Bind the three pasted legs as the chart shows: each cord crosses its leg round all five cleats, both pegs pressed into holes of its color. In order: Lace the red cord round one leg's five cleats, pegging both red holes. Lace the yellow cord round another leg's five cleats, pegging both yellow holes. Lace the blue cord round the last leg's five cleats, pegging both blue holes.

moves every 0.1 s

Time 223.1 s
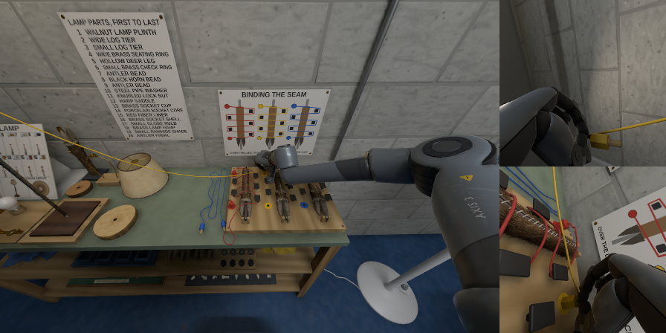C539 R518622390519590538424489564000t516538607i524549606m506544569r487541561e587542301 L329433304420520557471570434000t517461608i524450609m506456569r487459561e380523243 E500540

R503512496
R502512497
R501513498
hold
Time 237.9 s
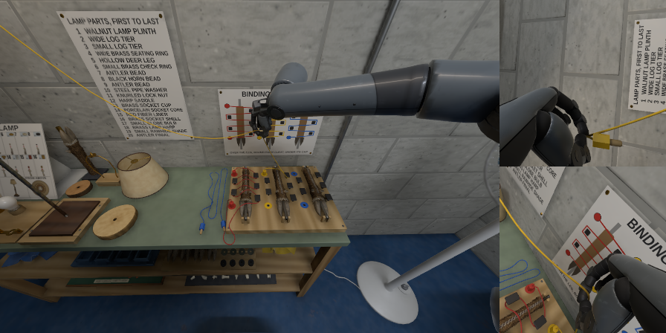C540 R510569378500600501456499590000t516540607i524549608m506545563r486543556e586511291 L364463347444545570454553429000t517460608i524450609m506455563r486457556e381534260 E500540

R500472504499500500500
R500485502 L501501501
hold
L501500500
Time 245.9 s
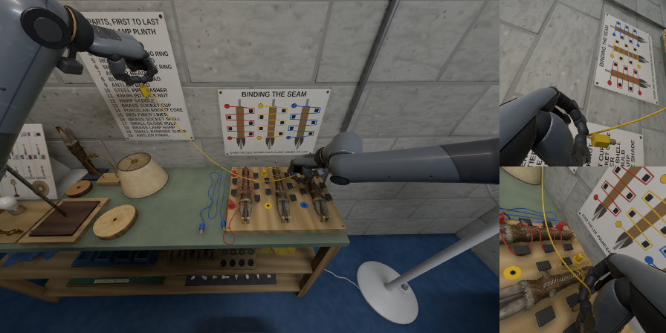C540 R545608355500600500442500582000t516540607i524549608m506545563r486543556e612519273 L430522366480582554429526434000t517460608i524450609m506455563r486457556e387553275 E500540

R479522489 L490491501503499500500
R473518494500499500500 L484487502503497501500
R468512497 L482484502504496501500
R465506500 L482484502504496501500
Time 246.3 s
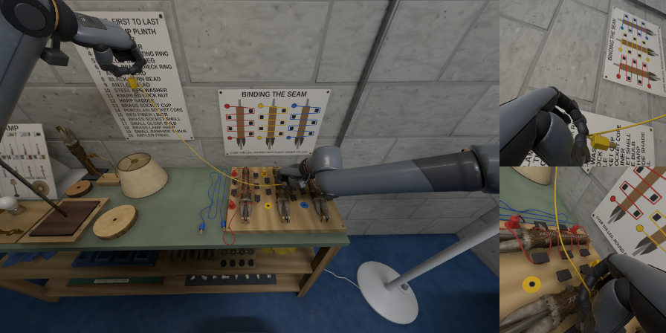C540 R533615352500600500441500581000t516540607i524549608m506545563r486543556e610525279 L423517367477579557432528433000t517460608i524450609m506455563r486457556e387551274 E500540

R461502502501499501500e481504522 L485486501504497501500
R458500502e477502523 L489489500503498501500
R457493503500498500500e476500521 L491492500502499500500
R462485504e477495517 L492492500502499500500
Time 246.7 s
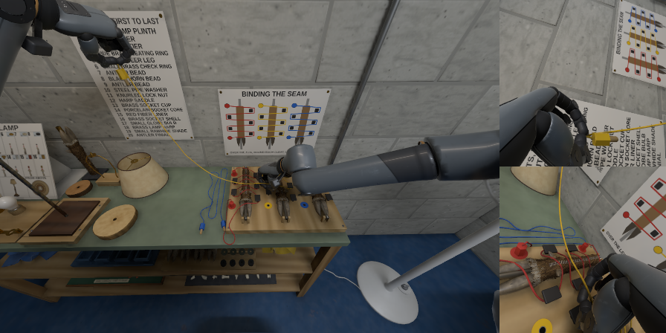C540 R515613353500600500439500579000t516540607i524549608m506545563r486543556e600526289 L418512367475577559433530432000t517460608i524450609m506455563r486457556e386549273 E500540

R476470506e484483506 L490490500503498501500
R491457507500499500500e492474495 L487488499504497501500
R498450507500498500500e496472489 L487487498503497500500
R501450507e498474487 L489488499503498500500
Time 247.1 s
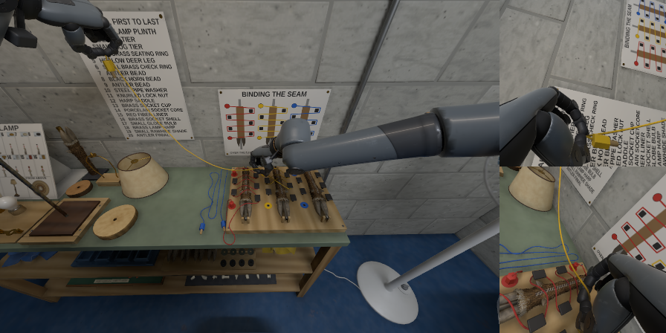C540 R511595357500600500438500579000t516540607i524549608m506545563r486543556e595516289 L413507367472574562436533431000t517460608i524450609m506455563r486457556e386548272 E500540

R502450508500499500500e499478488 L494494500
R501450508500498500500e499482490 L499500500
R501451508e498486492 L503503500499500500500
R501453507500499500500e498489493 L504504500
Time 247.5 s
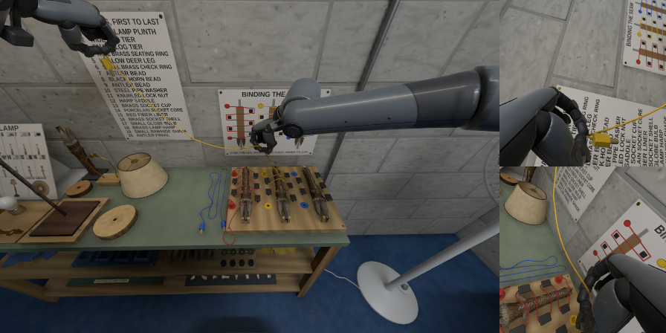C540 R511574361500600500437499577000t516540607i524549608m506545563r486543556e595509284 L413507367472573562436533431000t517460608i524450609m506455563r486457556e385548272 E500540

R501461506499499500500e497492496 L504504500499501500500
R500472504499499500500e497494498 L503503500
R499485502500499500500
hold
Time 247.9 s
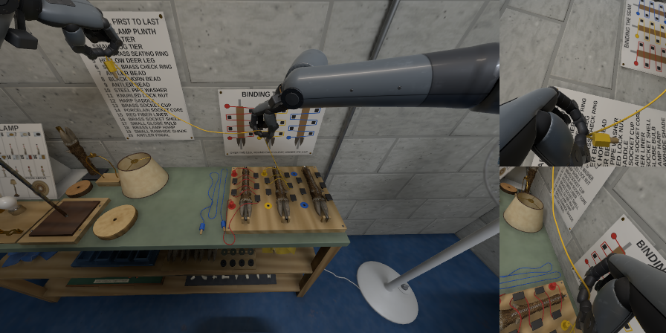C540 R512564362499600500436500577000t516540607i524549608m506545563r486543556e594506283 L414508367472574562435533431000t517460608i524450609m506455563r486457556e386549272 E500540

hold
hold
hold
hold
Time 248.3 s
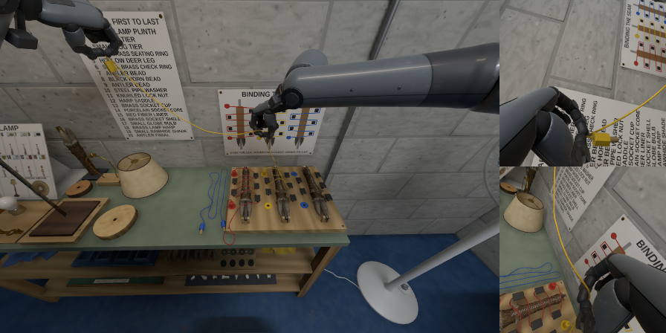C540 R512564362499600500436500577000t516540607i524549608m506545563r486543556e594506283 L414508367472574562435533431000t517460608i524450609m506455563r486457556e385549272 E500540

hold
hold
hold
hold
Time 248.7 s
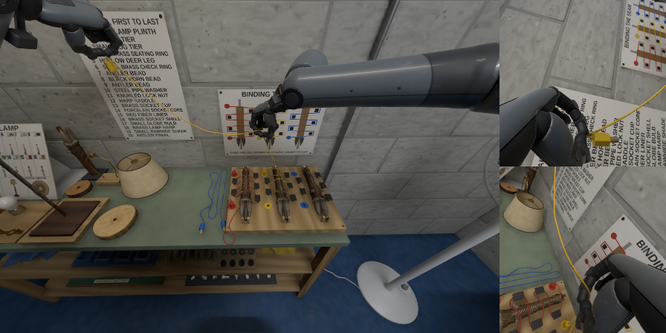C540 R512564362500600500436500577000t516540607i524549608m506545563r486543556e594506283 L414508367472574562435533431000t517460608i524450609m506455563r486457556e385549272 E500540

hold
hold
hold
hold
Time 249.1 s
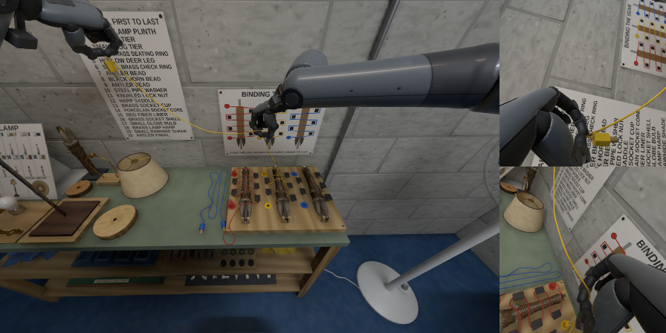C540 R512564362500600500436500577000t516540607i524549608m506545563r486543556e594506283 L414508367472574562435533431000t517460608i524450609m506455563r486457556e386549272 E500540

hold
R501505500 L509508500498502500500
R501511500 L518516500496503499500
R501513501 L523519500495504499500
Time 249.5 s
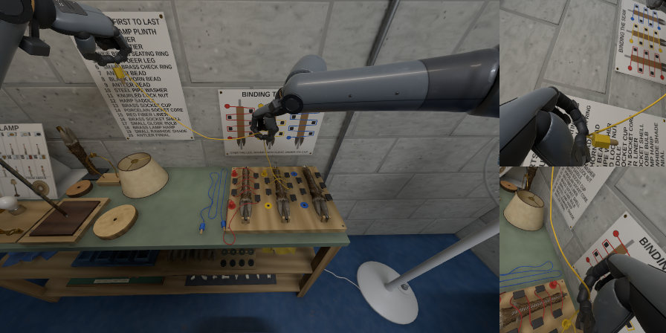C540 R512567362500600500436500577000t516540607i524549608m506545563r486543556e594507283 L419512367475576559433531432000t517460608i524450609m506455563r486457556e386550273 E500540

R501515501 L523519500494504499500
R501529501500499500500 L525522498494505499500
R500542501e498510508 L527524497494505499500
R498543499500499500500 L523521497494504499500
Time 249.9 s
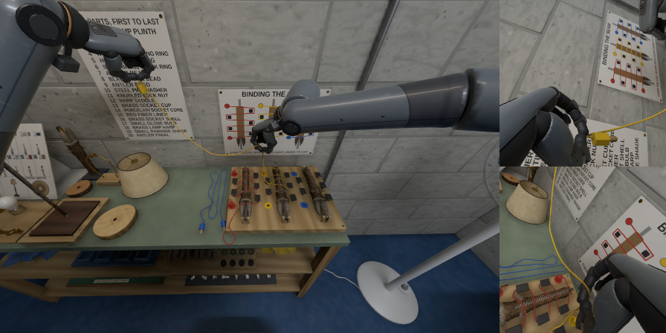C540 R512580363500600500435500576000t516540607i524549608m506545563r486543556e594510286 L430522366480582554429526434000t517460608i524450609m506455563r486457556e387552275 E500540

R497538494 L519517497495504499500
R497533487501499500500 L517515495496504499500e501502501
R497529481 L517515494496503499500
R498527478 L518516494495503500500
